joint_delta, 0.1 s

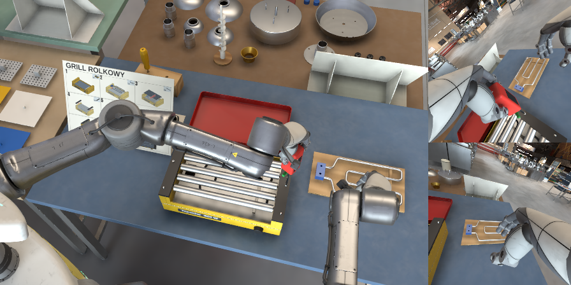R joints 65 77 -67 87 84 -44 38, 750 -465 250, 3 26 -97, 100 -10 0, 49, tips 13 18 134, 25 83 135, 6 84 135, -11 84 131. L joints 102 -2 -81 53 65 -72 75, 717 -271 310, 1 0 -100, -99 13 -1, 36, tips 14 -24 134, 25 -76 135, 6 -76 135, -11 -47 60. Torso joints 757. Base. Camera 146 -482 1280, 41 36 -84, 61 -79 -4

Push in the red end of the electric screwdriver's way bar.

R500499500498501499498499t500500500m500500500r500500500 L506497482495519511502485t504463487i498518495m500518493r500501500 B500500500
